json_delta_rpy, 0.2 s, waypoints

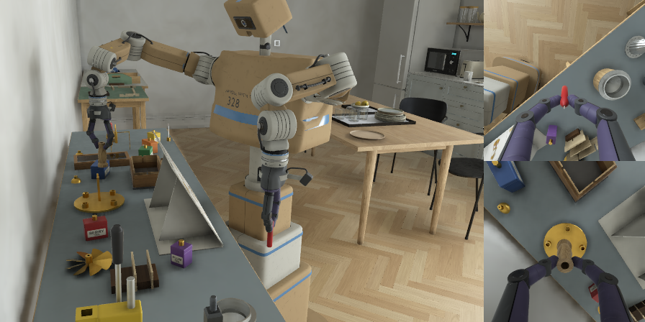R 431 -398 211, 0 0 -100, -33 95 0, 17, tips 0 -16 145, 0 17 146. L 484 412 204, 0 0 -100, 93 38 0, 7, tips 0 12 146, 0 -11 147. Base. Camera 1221 959 653, -72 -63 -31, -66 75 3

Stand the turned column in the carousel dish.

{"right": {"position": {"x": 33.4, "y": 17.7, "z": -4.3}, "rotation": {"roll": 0.3, "pitch": 0.0, "yaw": 2.0}, "grip": 0.02, "thumb": {"thumb_x": 0.0, "thumb_y": 18.5, "thumb_z": -8.7}, "index": {"index_x": 0.0, "index_y": -28.8, "index_z": -13.8}}, "left": {"position": {"x": 0.4, "y": 0.8, "z": -0.4}, "grip": 0.00, "thumb": {"thumb_x": 0.0, "thumb_y": -16.9, "thumb_z": -8.2}, "index": {"index_x": 0.0, "index_y": 25.8, "index_z": -13.8}}, "base": {"forward": 0.4, "left": 0.0, "turn_left": 0.0}}
